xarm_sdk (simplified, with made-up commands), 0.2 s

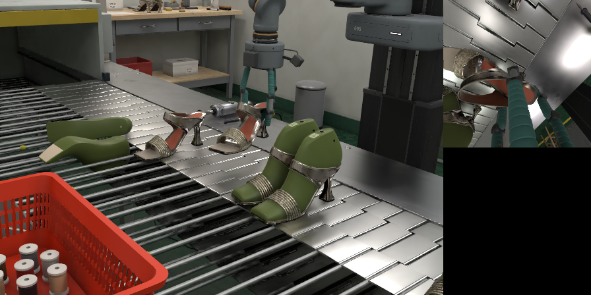R 529 -23 104, 0 0 -100, -28 -96 0, 69. Camera 1423 945 485, -58 -74 -34, -79 61 3
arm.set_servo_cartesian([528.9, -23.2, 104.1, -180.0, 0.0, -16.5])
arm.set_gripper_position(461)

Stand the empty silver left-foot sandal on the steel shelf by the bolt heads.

arm.set_servo_cartesian([499.3, -4.0, 109.1, -180.0, 0.0, -11.5])
arm.set_gripper_position(400)
